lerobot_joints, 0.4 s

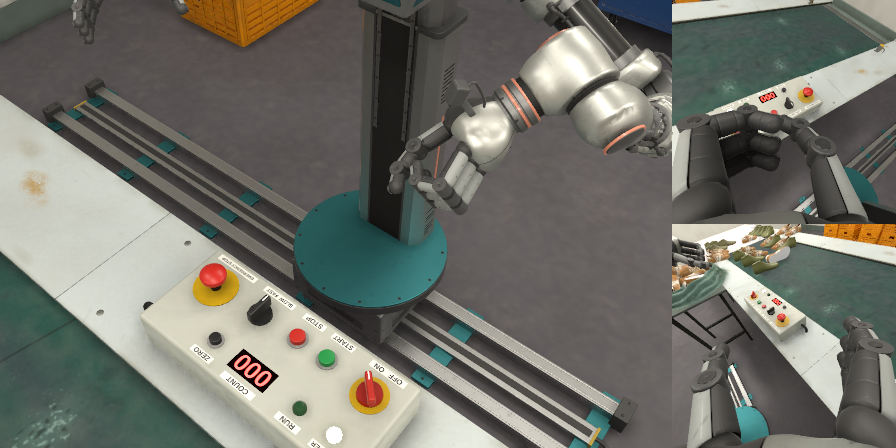R joints 37 38 -16 127 -106 74 -88, 495 -103 372, 48 75 -44, 82 -57 -8, 126, tips 0 -75 145, 23 74 147, 0 74 147, -23 74 147. L joints -5 58 32 115 -89 72 -111, 500 408 339, 69 -48 -55, -55 -83 4, 0, tips 0 0 145, 23 -11 108, 0 -11 108, -23 -11 108. Torso joints 728. Camera 998 730 920, -51 -43 -74, -64 77 -1
{"right_j1.pos": 37.1, "right_j2.pos": 37.7, "right_j3.pos": -15.7, "right_j4.pos": 127.2, "right_j5.pos": -106.4, "right_j6.pos": 74.0, "right_j7.pos": -87.6, "right_grip.pos": 100, "right_thumb_x.pos": 0.0, "right_thumb_y.pos": -75.3, "right_thumb_z.pos": 145.1, "right_index_x.pos": 23.0, "right_index_y.pos": 73.6, "right_index_z.pos": 146.7, "right_middle_x.pos": 0.0, "right_middle_y.pos": 73.6, "right_middle_z.pos": 146.7, "right_ring_x.pos": -23.0, "right_ring_y.pos": 73.6, "right_ring_z.pos": 146.7, "left_j1.pos": -5.1, "left_j2.pos": 57.9, "left_j3.pos": 31.6, "left_j4.pos": 115.3, "left_j5.pos": -88.9, "left_j6.pos": 71.8, "left_j7.pos": -110.9, "left_grip.pos": 0, "left_thumb_x.pos": 0.0, "left_thumb_y.pos": 0.0, "left_thumb_z.pos": 145.0, "left_index_x.pos": 23.0, "left_index_y.pos": -10.8, "left_index_z.pos": 108.4, "left_middle_x.pos": 0.0, "left_middle_y.pos": -11.3, "left_middle_z.pos": 108.2, "left_ring_x.pos": -23.0, "left_ring_y.pos": -10.8, "left_ring_z.pos": 108.4, "t1.pos": 728.3}

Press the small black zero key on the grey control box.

{"right_j1.pos": 37.0, "right_j2.pos": 37.7, "right_j3.pos": -15.7, "right_j4.pos": 127.2, "right_j5.pos": -106.3, "right_j6.pos": 74.0, "right_j7.pos": -87.7, "right_grip.pos": 100, "right_thumb_x.pos": 0.0, "right_thumb_y.pos": -75.3, "right_thumb_z.pos": 145.1, "right_index_x.pos": 23.0, "right_index_y.pos": 73.6, "right_index_z.pos": 146.8, "right_middle_x.pos": 0.0, "right_middle_y.pos": 73.6, "right_middle_z.pos": 146.8, "right_ring_x.pos": -23.0, "right_ring_y.pos": 73.6, "right_ring_z.pos": 146.8, "left_j1.pos": 19.2, "left_j2.pos": 63.0, "left_j3.pos": -1.6, "left_j4.pos": 113.5, "left_j5.pos": -102.7, "left_j6.pos": 68.4, "left_j7.pos": -97.7, "left_grip.pos": 0, "left_thumb_x.pos": 0.0, "left_thumb_y.pos": 0.7, "left_thumb_z.pos": 144.6, "left_index_x.pos": 23.0, "left_index_y.pos": -10.9, "left_index_z.pos": 108.8, "left_middle_x.pos": 0.0, "left_middle_y.pos": -11.1, "left_middle_z.pos": 108.0, "left_ring_x.pos": -23.0, "left_ring_y.pos": -10.9, "left_ring_z.pos": 108.8, "t1.pos": 728.2}
